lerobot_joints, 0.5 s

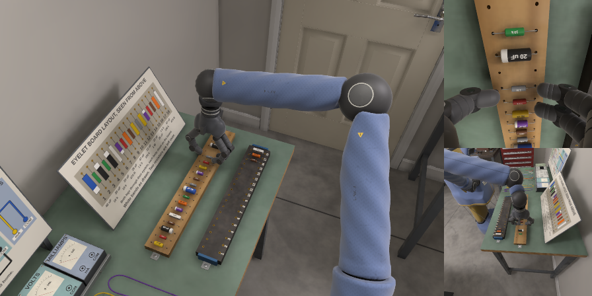R joints -18 135 1 92 -61 53 -63, 663 -654 884, -2 21 -98, -100 8 4, 49, tips 0 -36 159, 15 35 160, -15 34 160. Torso joints 353. Base. Camera 232 147 1945, 28 -60 -75, -91 -42 0
{"j1.pos": -17.6, "j2.pos": 135.0, "j3.pos": 0.7, "j4.pos": 91.6, "j5.pos": -60.8, "j6.pos": 53.0, "j7.pos": -62.9, "grip.pos": 32, "thumb_x.pos": 0.0, "thumb_y.pos": -36.4, "thumb_z.pos": 158.8, "index_x.pos": 15.2, "index_y.pos": 34.9, "index_z.pos": 160.0, "middle_x.pos": -15.2, "middle_y.pos": 34.3, "middle_z.pos": 159.7, "t1.pos": 353.5, "forward.pos": 0.0, "left.pos": 0.0, "turn_left.pos": 0.0}

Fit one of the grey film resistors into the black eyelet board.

{"j1.pos": -17.6, "j2.pos": 133.6, "j3.pos": 1.6, "j4.pos": 92.2, "j5.pos": -61.2, "j6.pos": 51.5, "j7.pos": -62.6, "grip.pos": 32, "thumb_x.pos": 0.0, "thumb_y.pos": -35.9, "thumb_z.pos": 158.7, "index_x.pos": 15.2, "index_y.pos": 35.0, "index_z.pos": 159.9, "middle_x.pos": -15.2, "middle_y.pos": 34.4, "middle_z.pos": 159.6, "t1.pos": 353.6, "forward.pos": 0.1, "left.pos": 0.0, "turn_left.pos": 0.0}
